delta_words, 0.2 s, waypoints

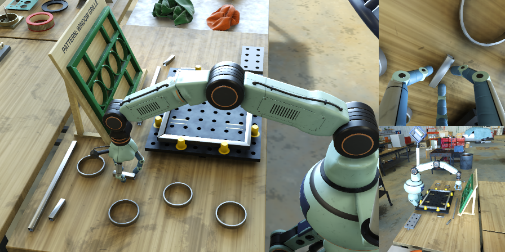R -219 1082 983, 0 100 0, 22 0 97, 42, tips 0 -29 147, 24 15 146, -25 14 147. Base. Camera 1098, 0 67 75, 100 1 0

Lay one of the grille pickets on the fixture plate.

R close 22t500512500i491494500m510494500
